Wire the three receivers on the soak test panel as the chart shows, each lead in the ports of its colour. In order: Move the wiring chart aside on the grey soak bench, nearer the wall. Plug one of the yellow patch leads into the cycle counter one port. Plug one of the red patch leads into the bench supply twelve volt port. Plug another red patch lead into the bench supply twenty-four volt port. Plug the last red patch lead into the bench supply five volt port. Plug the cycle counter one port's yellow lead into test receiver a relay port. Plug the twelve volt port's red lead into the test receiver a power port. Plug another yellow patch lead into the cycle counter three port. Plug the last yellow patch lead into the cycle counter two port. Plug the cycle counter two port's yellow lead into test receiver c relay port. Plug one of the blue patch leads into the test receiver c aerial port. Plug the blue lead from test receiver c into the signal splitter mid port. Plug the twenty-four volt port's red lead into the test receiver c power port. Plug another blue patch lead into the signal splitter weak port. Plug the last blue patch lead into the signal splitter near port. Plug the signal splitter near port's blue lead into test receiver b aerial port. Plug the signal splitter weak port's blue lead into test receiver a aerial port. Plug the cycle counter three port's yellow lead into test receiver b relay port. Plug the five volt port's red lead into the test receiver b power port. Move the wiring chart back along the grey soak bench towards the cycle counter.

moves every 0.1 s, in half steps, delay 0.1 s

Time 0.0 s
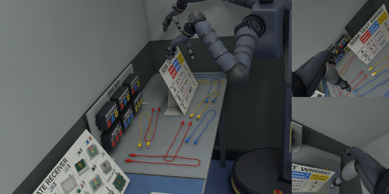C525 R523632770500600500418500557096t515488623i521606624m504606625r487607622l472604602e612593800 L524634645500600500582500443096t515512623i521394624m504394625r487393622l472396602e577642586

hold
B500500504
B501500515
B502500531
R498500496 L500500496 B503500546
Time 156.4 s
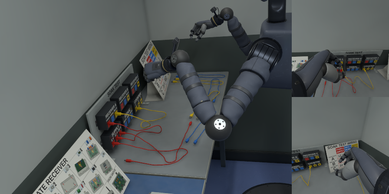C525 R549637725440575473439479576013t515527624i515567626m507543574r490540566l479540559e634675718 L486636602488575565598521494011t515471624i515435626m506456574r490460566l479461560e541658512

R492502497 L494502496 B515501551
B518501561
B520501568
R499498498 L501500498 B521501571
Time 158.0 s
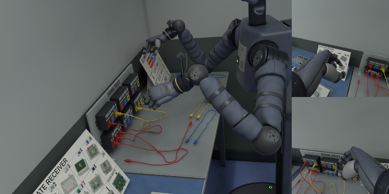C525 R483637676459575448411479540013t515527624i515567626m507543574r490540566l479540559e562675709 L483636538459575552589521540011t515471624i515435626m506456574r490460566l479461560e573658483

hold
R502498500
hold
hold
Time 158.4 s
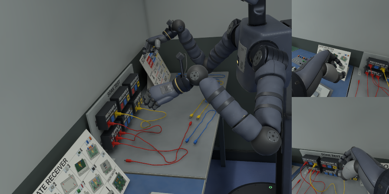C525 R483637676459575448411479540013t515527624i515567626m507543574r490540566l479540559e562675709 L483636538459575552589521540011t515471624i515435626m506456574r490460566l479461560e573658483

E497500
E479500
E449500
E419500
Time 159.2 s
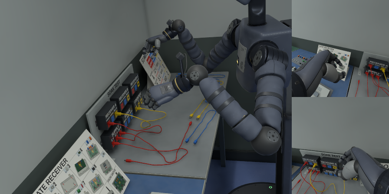C525 R483637676459575448411479540013t515527624i515567626m507543574r490540566l479540559e562675709 L483636538459575552589521540011t515471624i515435626m506456574r490460566l479461560e573658483

hold
hold
hold
hold
hold
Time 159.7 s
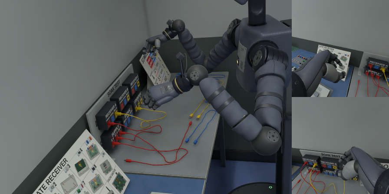C525 R483637676459575448411479540013t515527624i515567626m507543574r490540566l479540559e562675709 L483636538459575552589521540011t515471624i515435626m506456574r490460566l479461560e573658483

hold
R515518499t500499500i500501500
R530540498499500498500
R547562499498500496500
R557576499496502495500
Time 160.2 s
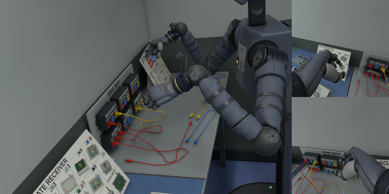C525 R487642676460575448411480540014t515526624i515567626m507543574r490540566l479540559e567678709 L483637538459575552589521540011t515471624i515435626m506456574r490460566l479461560e573658483

R558584500496502495500
R555588502497502495500
R551590504496500493500
R546592504496500493500
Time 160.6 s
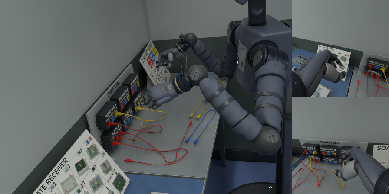C525 R500660676462575446411484542014t515526624i515567626m507543574r490540566l479540559e588689704 L483636538459575552589521540011t515471624i515435626m506456574r490460566l479461560e573658483

R545594505497502495500
R546594507496502495500
R551590504496502495500
R556588501496502493500e601494448
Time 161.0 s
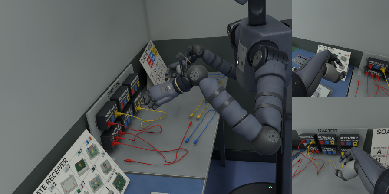C525 R510680677464575444410489543014t515526624i515567626m507543574r490540566l479540559e612693695 L483636538459575552589521540011t515471624i515435626m506456574r490460566l479461560e573658483

R562582499496502493500
R568576493496500495500
R575570490496500495500e606454475
R581564489497502495500e606440488
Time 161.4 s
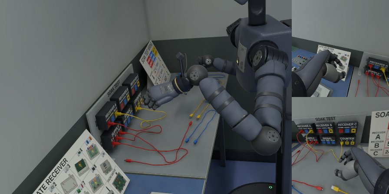C525 R523697676467575442410494544014t515526624i515567626m507543574r490540566l479540559e634690684 L483637538459575552589521540011t515471624i515435626m506456574r490460566l479461560e573658483

R582560486497502495500e598428501
R579560484495502494500e585424505
R562562485
R540560487
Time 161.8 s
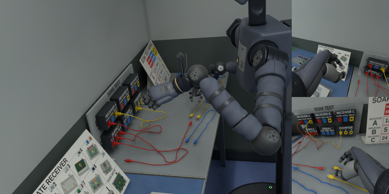C525 R539709673469575441411499545014t515526624i515567626m507543574r490540566l479540559e655675683 L483636538459575552589521540011t515471624i515435626m506456574r490460566l479461560e573658483

R520550490499500498500
R504538494
R498522496
hold
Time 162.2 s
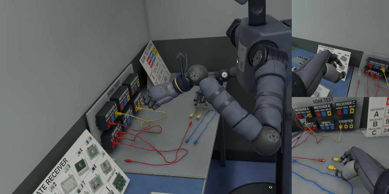C525 R544720671470574441411500546014t515526624i515567626m507543574r490540566l479540559e659671682 L483637538459575552589521540011t515471624i515435626m506456574r490460566l479461560e574658483

hold
hold
R494502487e496506502
R485506474e489512501
R481520467e485516501
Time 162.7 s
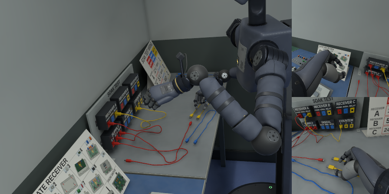C525 R544721670470574440411500546014t515526624i515567626m507543574r490540566l479540559e659672682 L483636538459575552589521540011t515471624i515435626m506456574r490460566l479461560e573658483

R484534468500502500500e484518495
R489536478
R496530491
R499520498
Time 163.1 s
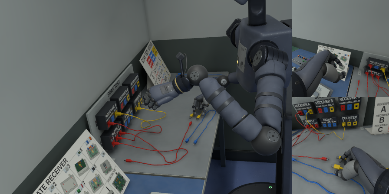C525 R540727664469574441411500546014t515526624i515567626m507543574r490540566l479540559e656676681 L483637538459575552589521540011t515471624i515435626m506456574r490460566l479461560e573658483

R500512500
Rt499501500
Rt498501500i499500500
R500508500t498505500i499495500
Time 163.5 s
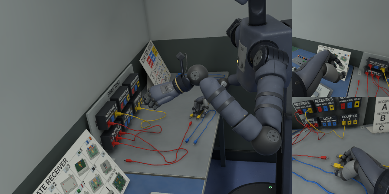C525 R540729664469574441411500546014t517526624i516567625m507543574r490540566l479540559e655676681 L484636538459575552589521540011t515471624i515435626m506456574r490460566l479461560e573658483

hold
Ri500495500
Rt499505500i501493500
Rt499505500
